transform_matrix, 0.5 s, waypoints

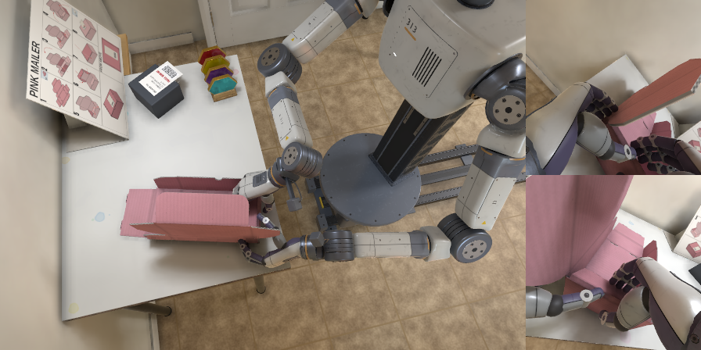R 610 63 858, 15 15 -98, 87 -49 6, 48, tips 15 16 124, 21 78 125, 4 79 125, -12 78 122, -27 80 109. L 651 122 866, 35 -91 -20, -89 -39 23, 63, tips 20 4 124, 20 -73 126, 3 -74 126, -12 -75 122, -28 -95 107. Camera 717 344 1761, -18 -36 -92, -87 49 -2
right matrix: 0.472 0.869 0.151 0.610 0.857 -0.492 0.153 0.063 0.208 0.057 -0.977 0.858; gripper: 0.048; thumb: 0.015 0.016 0.124; index: 0.021 0.078 0.125; middle: 0.004 0.079 0.125; ring: -0.012 0.078 0.122; little: -0.027 0.080 0.109
left matrix: 0.290 -0.890 0.353 0.651 -0.095 -0.393 -0.915 0.122 0.952 0.231 -0.198 0.866; gripper: 0.063; thumb: 0.020 0.004 0.124; index: 0.020 -0.073 0.126; middle: 0.003 -0.074 0.126; ring: -0.012 -0.075 0.122; little: -0.028 -0.095 0.107

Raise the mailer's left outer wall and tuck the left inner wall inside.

right matrix: 0.470 0.882 0.010 0.611 0.857 -0.460 0.232 0.064 0.209 -0.101 -0.973 0.847; gripper: 0.047; thumb: 0.015 0.015 0.124; middle: 0.004 0.077 0.126
left matrix: 0.290 -0.890 0.352 0.651 -0.103 -0.395 -0.913 0.120 0.951 0.229 -0.206 0.861; gripper: 0.048; thumb: 0.012 0.000 0.124; index: 0.021 -0.073 0.125; middle: 0.003 -0.072 0.126
